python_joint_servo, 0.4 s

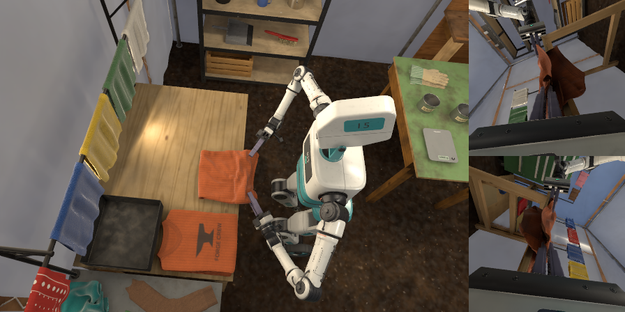R joints 52 75 -111 114 -133 -46 -100, 369 -141 829, 50 87 4, -18 6 98, 5. L joints 40 66 -99 115 -128 -40 -113, 369 83 822, 50 -86 6, 23 6 -97, 5. Torso joints 282. Base. Camera 495 628 2304, -2 -46 -89, -100 -6 6
right.servo_j([0.907, 1.301, -1.937, 1.992, -2.328, -0.810, -1.752])
right.gripper.move(0.005)
left.servo_j([0.694, 1.158, -1.725, 2.011, -2.227, -0.700, -1.969])
left.gripper.move(0.005)
torso.move(0.282)
base.move(0.000, 0.000, 0.000)

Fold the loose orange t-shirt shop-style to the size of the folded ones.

right.servo_j([1.062, 1.382, -1.922, 2.097, -2.372, -0.592, -1.409])
right.gripper.move(0.000)
left.servo_j([0.833, 1.244, -1.697, 2.145, -2.136, -0.465, -1.729])
left.gripper.move(0.007)
